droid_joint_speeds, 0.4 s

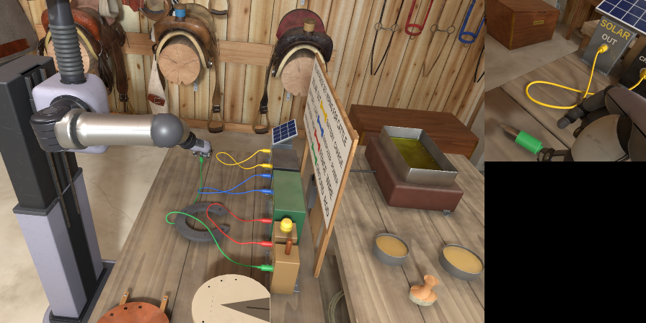R joints 97 4 62 111 34 52 -46, 386 209 49, -9 45 -89, 98 20 0, 16, tips 13 19 105, 13 60 105, 5 36 62, -9 34 56. Torso joints 785. Base. Camera 564 -913 759, -1 84 -54, 100 6 7

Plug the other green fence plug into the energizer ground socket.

[-0.16, -0.15, -0.07, -0.19, -0.13, -0.01, 0.06, 0.80, 0.000, 0.000, 0.000, 0.000, 0.000, 0.000, 0.000, 0.000, 0.000, 0.000, 0.000, 0.000, 0.000, 0.000, 0.000, 0.000]
